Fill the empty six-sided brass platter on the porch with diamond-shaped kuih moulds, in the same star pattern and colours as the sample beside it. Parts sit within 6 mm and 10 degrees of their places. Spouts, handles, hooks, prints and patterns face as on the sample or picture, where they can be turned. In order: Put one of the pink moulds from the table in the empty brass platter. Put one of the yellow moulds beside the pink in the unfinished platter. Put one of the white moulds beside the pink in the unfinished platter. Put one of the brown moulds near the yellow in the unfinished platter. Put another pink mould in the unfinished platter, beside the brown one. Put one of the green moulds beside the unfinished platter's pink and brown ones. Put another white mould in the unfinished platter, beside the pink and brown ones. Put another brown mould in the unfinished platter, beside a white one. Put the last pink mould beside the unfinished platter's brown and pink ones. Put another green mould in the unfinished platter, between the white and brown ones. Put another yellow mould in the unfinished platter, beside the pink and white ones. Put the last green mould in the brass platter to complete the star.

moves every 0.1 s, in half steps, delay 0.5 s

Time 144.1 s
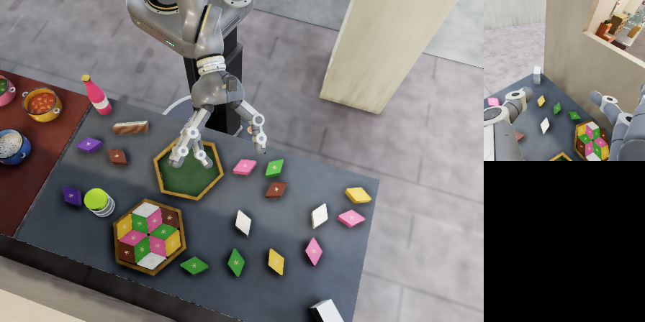C567 R495683332523550417408483464099t500432676i530625657m500554678r470625657e452571449

R575574498504488501500t500511500
R577574499504488501500t500512500
R575574498505488504500t500502500m500496500
R575574498505488504500t500508499i500496504m500485497r500496504
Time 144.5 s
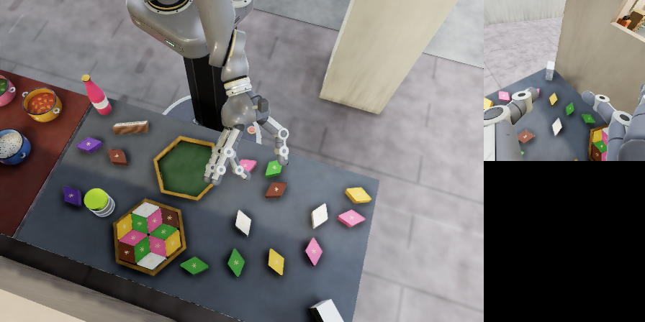C567 R513700332530554421412483455075t500442676i530625657m500541678r470625657e463577431

R577574499504488501500t500505500i500501500m500501500r500501500
R577574499504488501500t500510499i500497502m500492498r500497502
R575574498505488504500t500502500i500501499m500508501r500501499e552562465
R575574498505488504500i500502498r500502498e552562471
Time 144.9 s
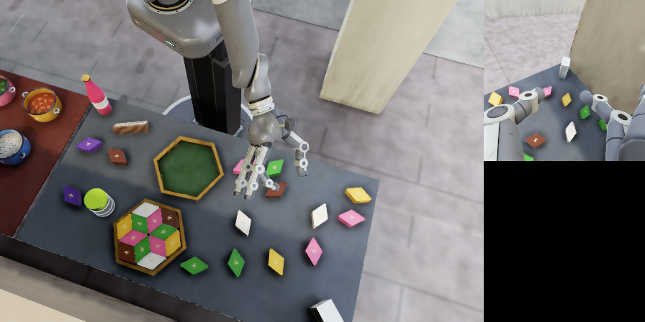C567 R530717331536557426417483447061t500454676i530625657m500539678r470625657e475587416

R577574499503488503500i500503497r500503497e550566470
R575574498503488503500i500505496r500505496e547570474
R575574498505488504500e543572479
R576574496505488504500e542574483
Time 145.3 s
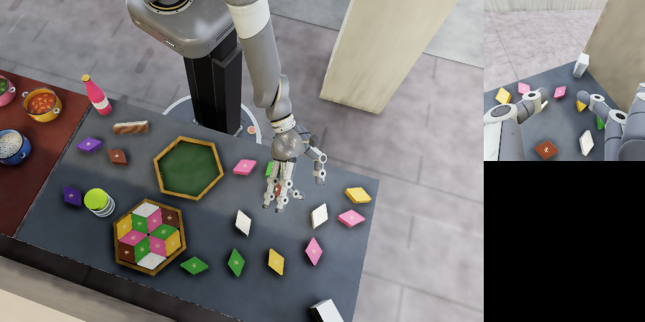C567 R547734331541560431422484440047t500461675i530621660m500531677r470621660e486600405

R578572497504488501500e542576485
R576574496503488503500
R571578497503488503500
R565578498503490503500
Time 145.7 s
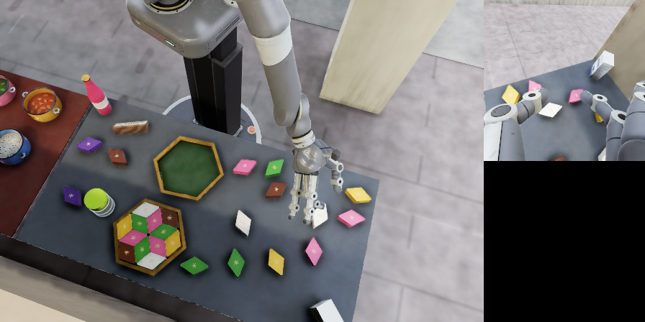C567 R564751330545564437428484432055t500460675i530621660m500538678r470621660e498615399

R552576498503492503500
R538570498501494502500
R521554500500496500500
R507534498
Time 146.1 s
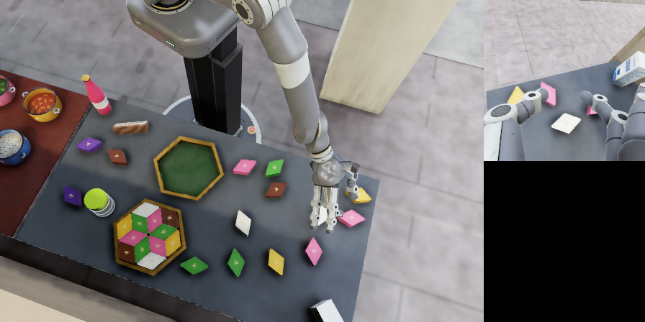C567 R582768330548567443435484426055t500460675i530624658m500538678r470624658e508632396

R501514498
hold
hold
hold
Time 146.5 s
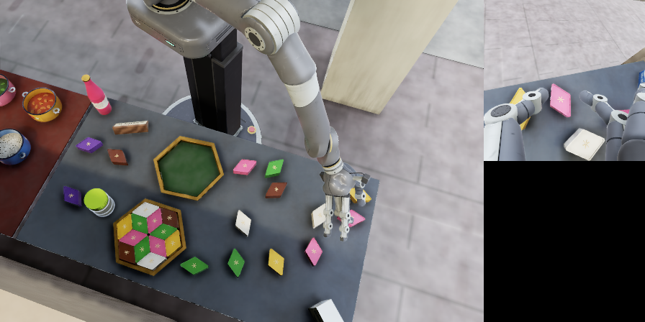C567 R592784330550569447440484422055t500460675i530624658m500538678r470624658e514651395

hold
hold
R499508498
R497518495500498500500
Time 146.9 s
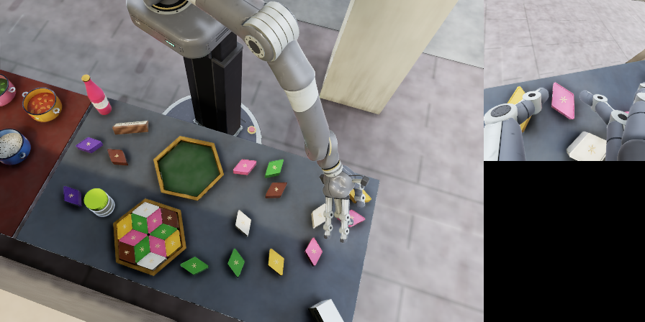C567 R593788330550569447440484422055t500460675i530624658m500538678r470624658e515656395

R495524495
R495528495500498500500
R499528498
R498528499500498500500
R500522500
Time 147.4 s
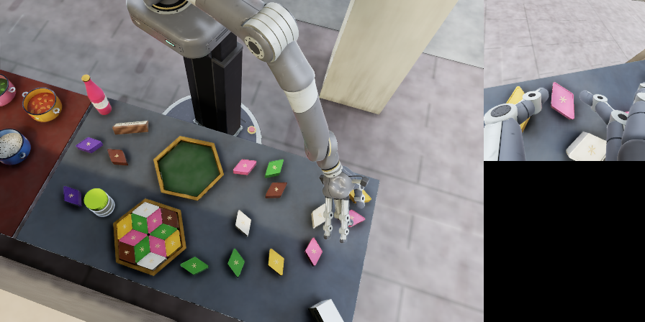C567 R593789329550569448440484422055t500460675i530624658m500538678r470624658e514657394

R498516499
hold
R499502502
hold
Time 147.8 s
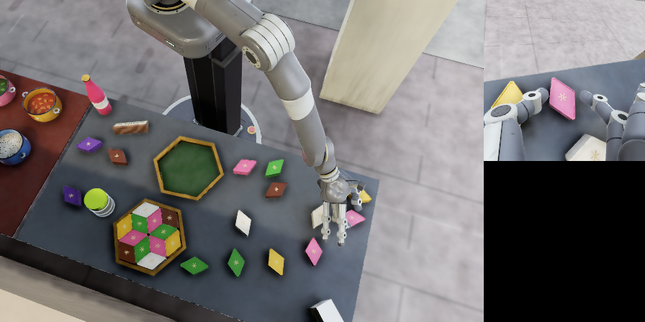C567 R592795328551569448441484421055t500460675i530624658m500538678r470624658e513663393

hold
Rt500504500i500501499m500496500r500501499
hold
Rt500504500m500496500
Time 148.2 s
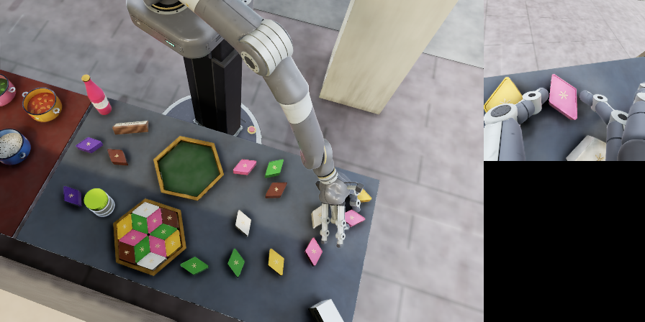C567 R592798328551569449442484420055t500460675i530624658m500538678r470624658e513666392

Rt500504500m500496500
Rt500504500m500496500
Rt500499500m500496500
Rt500501500i500501499m500498500r500501499
Ri500499501r500499501
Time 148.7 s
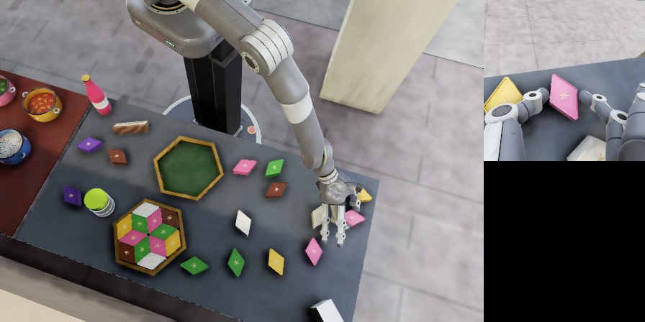C567 R592798328551569449442484420050t500462676i530623659m500536678r470623659e513666392

Rt500503500i500498501m500498500r500498501
Ri500498501r500498501
Ri500499501m500497499r500499501e490502491
Ri500496503r500496503e484508483
R500492500
R498480499i500498502r500498502
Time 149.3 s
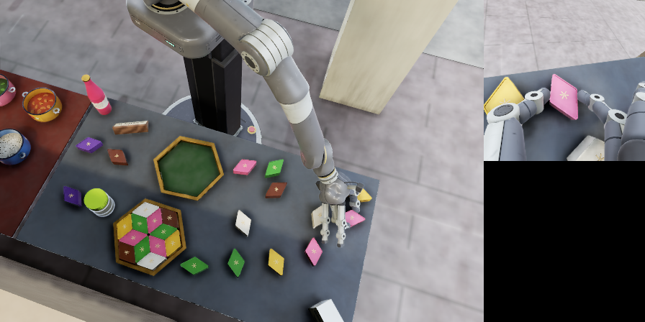C567 R592798328551569449442484420046t500463676i530621660m500533678r470621660e513666392

R495456503i500499501r500499501
R484432506500502500500
R464422511500506500500i500501499r500501499
R439432518500510500500
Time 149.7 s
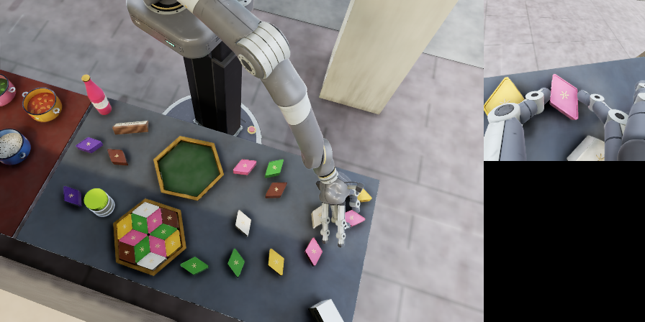C567 R592798328551569448441484421045t500464676i530618663m500533678r470618663e511667390

R419450523502512501500
R408472526502512501500
R401488528500514500500
R400498532500514500500
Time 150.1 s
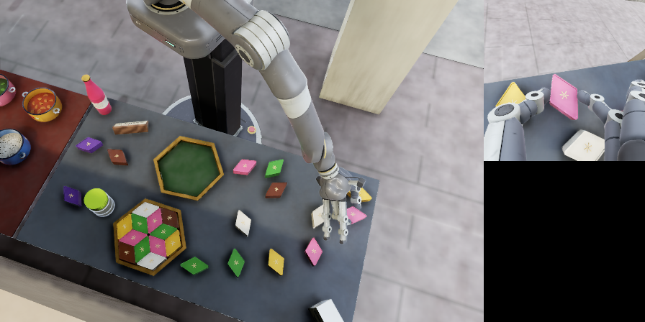C567 R590787329551568448441484421045t500464676i530614666m500533678r470614666e509657390

R400500530500514500500
R398500530500514500500
R400500530500514500500e470484487
R400500530500514500500e472488488
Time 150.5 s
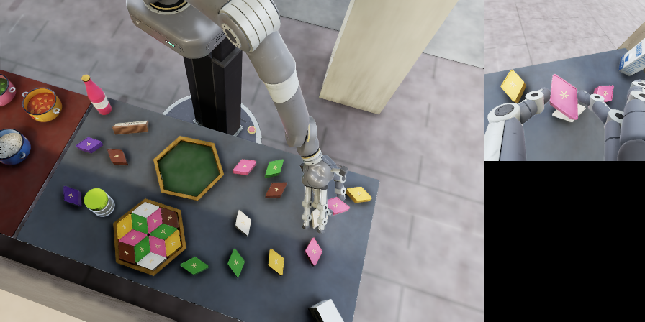C567 R571778334546569444434484427045t500464676i530616665m500533678r470616665e502641388

R403500529500516500500e470492487
R401502528500516500500e467496484
R400502530500514500500e467500484
R400500530500514500500
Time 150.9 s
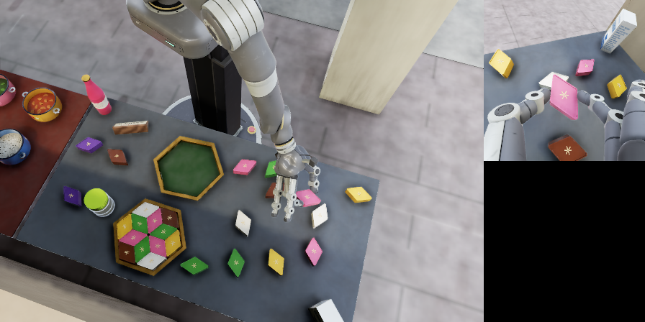C567 R549777341540569439426485434045t500464676i530616665m500533678r470616665e494635385

R400500530499514502500
R400500530499514502500
R400502530500514500500
R401500528500514500500
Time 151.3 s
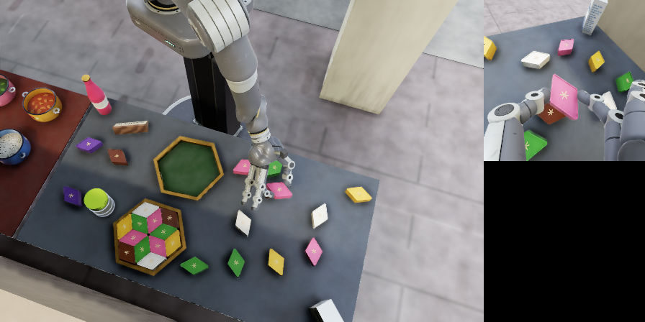C567 R527777347533569435420485443045t500464676i530616665m500533678r470616665e487633382

R401500528500514500500
R403500529500514500500
R402502531500514500500
R401506528498514499500
